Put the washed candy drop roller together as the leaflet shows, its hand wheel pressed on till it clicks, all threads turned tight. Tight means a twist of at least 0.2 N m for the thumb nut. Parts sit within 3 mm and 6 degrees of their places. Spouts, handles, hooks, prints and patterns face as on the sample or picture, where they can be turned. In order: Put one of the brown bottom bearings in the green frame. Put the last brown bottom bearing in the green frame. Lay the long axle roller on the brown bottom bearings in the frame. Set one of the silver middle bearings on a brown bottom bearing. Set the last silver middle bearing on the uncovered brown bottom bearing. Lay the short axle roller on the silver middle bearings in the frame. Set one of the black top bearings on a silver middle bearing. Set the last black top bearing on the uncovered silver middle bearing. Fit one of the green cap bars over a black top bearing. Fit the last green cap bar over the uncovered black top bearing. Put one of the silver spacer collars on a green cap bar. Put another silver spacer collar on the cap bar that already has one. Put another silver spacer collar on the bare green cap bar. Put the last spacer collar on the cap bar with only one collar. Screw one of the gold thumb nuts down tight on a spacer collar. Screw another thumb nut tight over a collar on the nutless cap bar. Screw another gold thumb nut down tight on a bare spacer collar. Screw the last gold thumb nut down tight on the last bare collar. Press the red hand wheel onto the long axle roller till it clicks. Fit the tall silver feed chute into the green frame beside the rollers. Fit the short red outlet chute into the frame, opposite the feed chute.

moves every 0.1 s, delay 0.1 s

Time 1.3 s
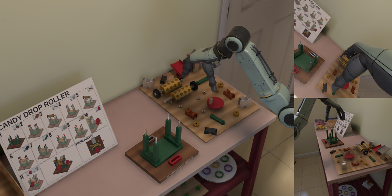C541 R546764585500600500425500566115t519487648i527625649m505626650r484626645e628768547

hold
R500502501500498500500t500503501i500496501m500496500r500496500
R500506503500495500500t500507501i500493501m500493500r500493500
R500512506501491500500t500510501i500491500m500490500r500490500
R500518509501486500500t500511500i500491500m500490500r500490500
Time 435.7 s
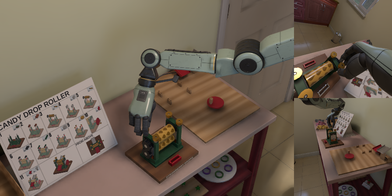C541 R496794550500600500471500404020t520536649i531576650m508575650r487548580e581718564

R501499500t501514496i498493498m500494497r500500499
R501499500t503527490i497486495m499488494r500500496
Rm499489494
R500499500500501500500t502523492i498488496m499490495r500500496
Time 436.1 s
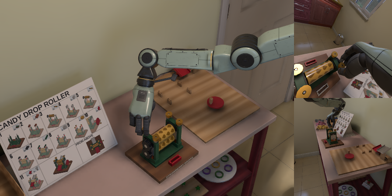C541 R496794551500600500473500404016t520539648i530575650m508574649r487549576e581717564

R500499500500506500500t502518494i499490497m500492497r500500497
R501499500500512500500r500500497
R501499500500516500500r500501497
R501499500500520500500m500492496r500501497
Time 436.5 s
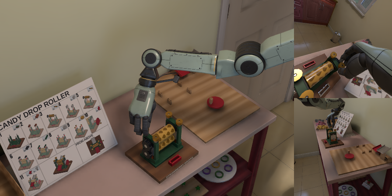C541 R496794551500600500458500409017t519538648i531575650m508574650r487549572e587727562

R501499499500522500500
R501499499500526500500t502516495i498491497m500493497r500501497
R501499499500531500500t502519494i498490497m499491497
R501499499500534501500t503522492i498489496m499490495r500501498
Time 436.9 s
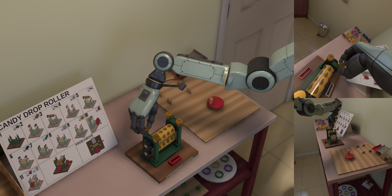C541 R496794550501600499425500433017t519538648i531575650m508574650r487550569e599741558

R501499499501534501500t504525491i498487496m499488495r500502498
R501499499501533500500
R500499498500531500500t504525491m500488495
R500499498500531500500i498486495
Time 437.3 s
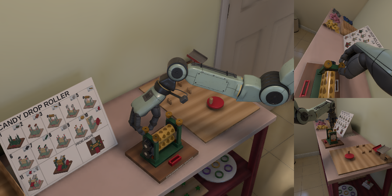C541 R496794550500600499402500478016t518539648i531575650m507574649r487552567e609750552

R500499498501531500500
R500499498501530500500t504524491i497488495
R500499498501530500500
R500499498501531500500
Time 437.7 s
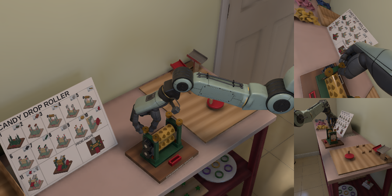C541 R497794550500600499403500525016t518539648i531575649m508574649r487552567e612752546

R500498498501532499500t505526490i498486495
R499498498501533499500t505529489i498484495m500486494
R499499498501534500500t505529488
R499498498501535500500
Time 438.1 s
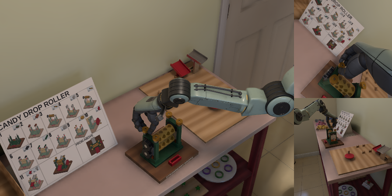C541 R497794550499600499428500570016t519539648i531575650m508574649r487552567e607748540

R499498498501535499500t505528489i497485495m499486494
R498499498500535499500t504526490i497485495m499487494
R498499499500532499500t504525490i497486495
R498498499500526499500t504524492m499488495
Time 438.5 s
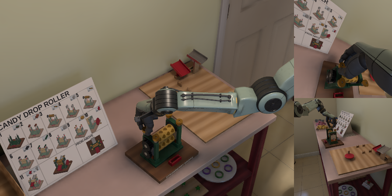C541 R496794550499600499478501597016t519539648i531575650m508574649r487552567e594737534

R498498499500523499500t504524492i498487496
R499498499500521499500t502512497i499494498m500494498
R499498499500518499500t501500500i501500500m501500500
Ri500501500
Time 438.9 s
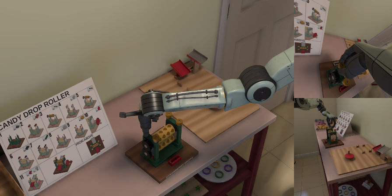C541 R496794550499600499507501600019t518537648i531575650m508576650r487552567e583722532

R499499499500496499500t501500500m500500499
R500499499500487499500t501500500i499501500m500500499
R501499499500481499500t500499500i500501500
R501500499500478500500t500497500i500503500m500502500
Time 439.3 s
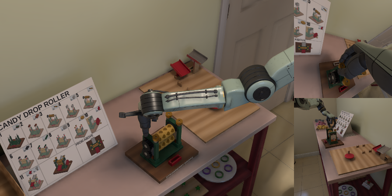C541 R496794549500600499489501599021t519536648i531577650m508577650r487552567e588729533

R501501500500476500500
R500500500500471500500
R500500500500468501500i500499500
R501501501500467501500
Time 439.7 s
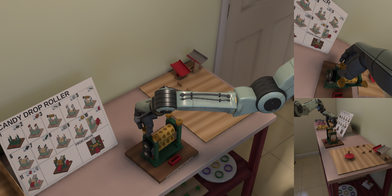C541 R496794549500600500448500586026t519534648i531579650m508579650r487552567e600743536

R502501502500466500500t500501499m500500499
R501500501500465500500
R500500501499466500500t500500499m500499500r500500501
R500501501499468500500t500499501m500500501r500498505
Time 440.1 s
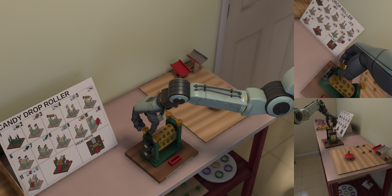C541 R496794550501600500412501548025t519535648i531578650m508579649r487552567e610750543

R500501501499468501500i500501500r500498506
R500501501499469501500r500499506
R500500501499470500500r500499506
R500500501499469500500r500499506
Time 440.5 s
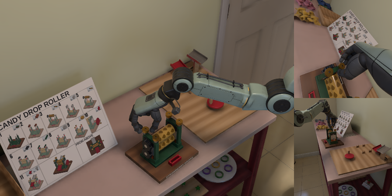C541 R496794550500600500400500501026t519533649i531579650m508579650r487550575e611751549

R500500501499469500500r500498505
R500500501500470499500
R500501501500469499500
R499501500499467499500
